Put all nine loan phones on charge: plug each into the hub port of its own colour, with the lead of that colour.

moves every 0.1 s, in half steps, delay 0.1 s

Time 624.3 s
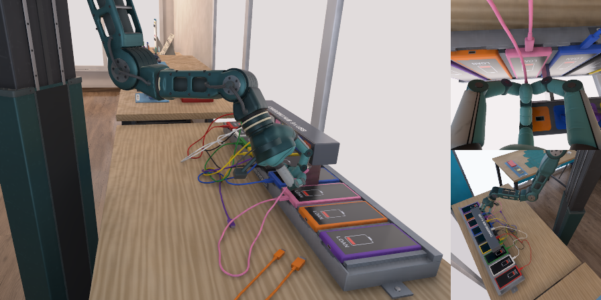C521 R551574421571567523512458590012t500487635i514508636m512493625e453525452

Rt501520481i477479469m486509515
Rt501519482i478480470m486509516
Rt501519482i478480470m486510516
Rt501519482i478480471m486510516
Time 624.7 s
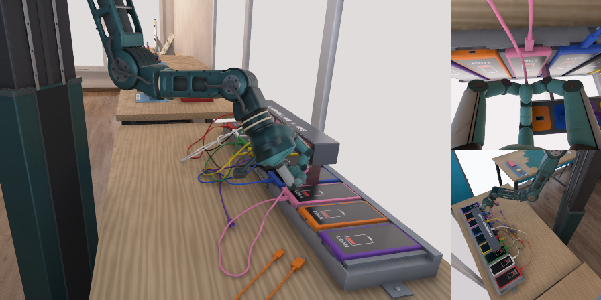C521 R551573421570567523512458590012t500487635i514508636m512493625e453525452

Rt501519482i478480471m486510516
Rt501519482i478480471m486509516
Rt501519482i478480471m486509516
Rt501521480i476479468m488508515
R500498500t501523477i474479463m492506512
R500494500t501523476i474478462m493505511
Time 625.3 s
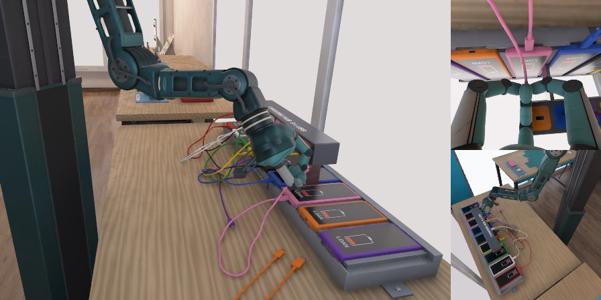C521 R551573421571567523512458590012t500487635i514508635m512493625e453525452

R500492500t501523476i474478462m493505511
R497490499t501523476i474478462m493505511
R500486500t501523476i474478462m492506511
R502484499500500500500t501523476i474478462m492506512
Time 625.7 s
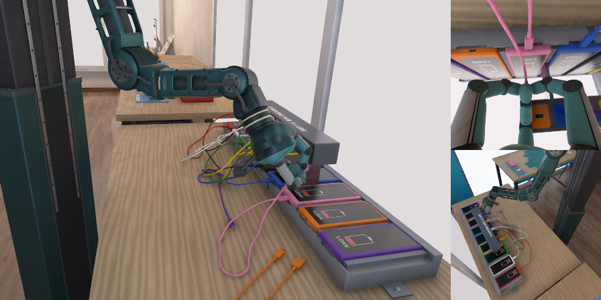C521 R551572421570568523512458590012t500487635i514508636m512493625e453525452

Rt501523476i473478462m492506512
R502488499t501523476i473478461m492506512
R500490500501500497500t501523475i473478460m492506512
R500490500t501523475i473478460m492506512
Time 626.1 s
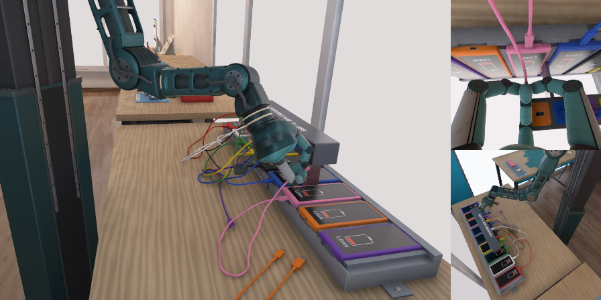C521 R551572421570568523512458590012t500487635i514508637m512493625e454525452

Rt501523475i473478460m492506512
Rt501523475i473478460m492506512
Rt501523475i473478459m492506512
Rt501523475i473478459m492506512
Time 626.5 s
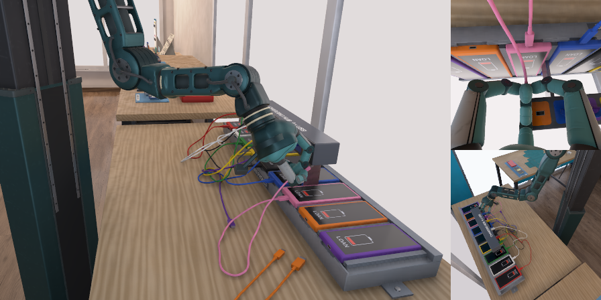C521 R552571420570568523512458590012t500487635i514508637m512493624e454525452

Rt501523475i473478459m492506512
Rt501523475i473478459m492506512
Rt501523475i473478459m492506512
Rt501523475i473478459m492506512
R496490501t501523475i473478459m492506512
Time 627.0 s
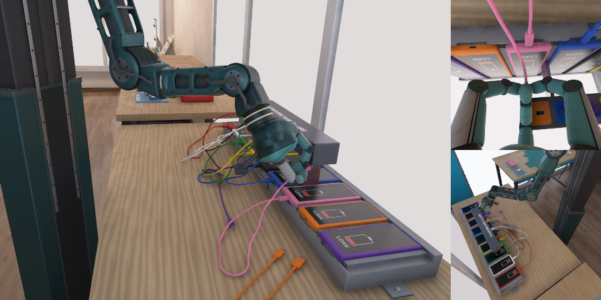C521 R552571420570568523512458590012t500487636i514508637m512493624e454525452

R496488501t501523475i473478459m492506512
R498488501t501523475i473478459m492505512
Rt501523475i473478459m492505512
R496492499t501523475i473478459m492505512
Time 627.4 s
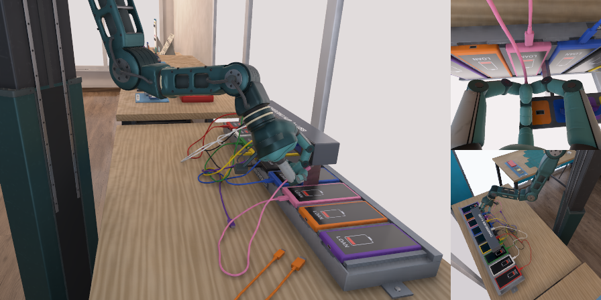C521 R552571420570568523512458590012t500487636i514508637m512493624e454525452

R496496499t501523475i473478459
R494500500t501523475i473478459
R489502500t501523475i473478459m492505512
R477504495t501523475i473478459m492505512
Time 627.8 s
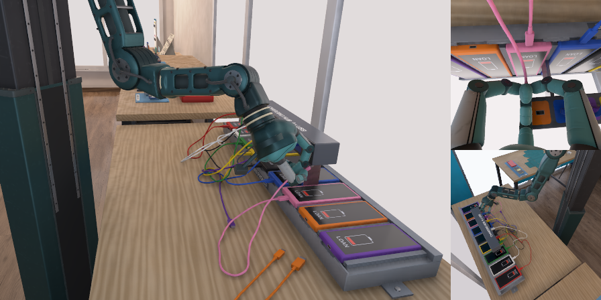C521 R552571420570567523511457590012t500487636i514508637m512493624e453525452

R468502494501500502500t501523475i473479459m492505512
R473502497t501523475i473479459m492505512
R485504501t501523477i473479461
Rt501523477i473479461
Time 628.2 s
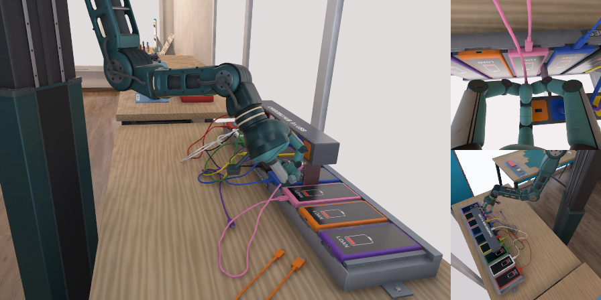C521 R547571419570567523512457590012t500487635i514508636m512493625e450526453

Rt501523477i473479461
Rt501522476i473479460m493505511
Rt501522477i473479461m493505512
Rt501523477i473479461m493505512
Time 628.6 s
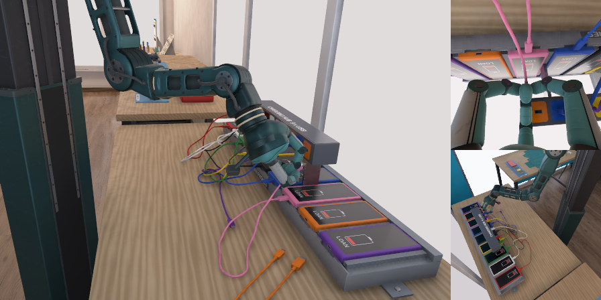C521 R547572420570568523512457590012t500487635i514508636m512493625e450526453

Rt501523477i473479461m492505512
Rt501523476i473479460m492506511
R498500501t501523476i473479460m492506511
Rt501523476i473479460m492506511
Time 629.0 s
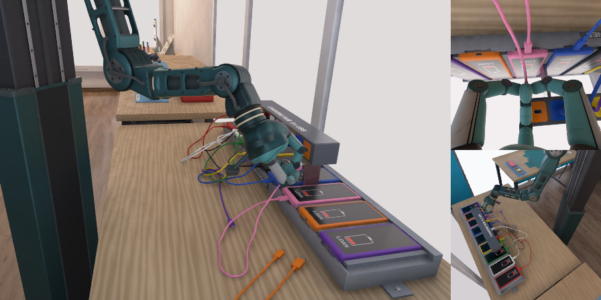C521 R547572420570568523512457590012t500487635i514508636m512493625e450526453

Rt501523477i473479461m492506512
R499500498t501523477i473479461m492506512
Rt501522477i473479461m492506512
R500496500498500507500t501522477i473479460m492506511
R500490500495500517500t501523477i473479460m492506511
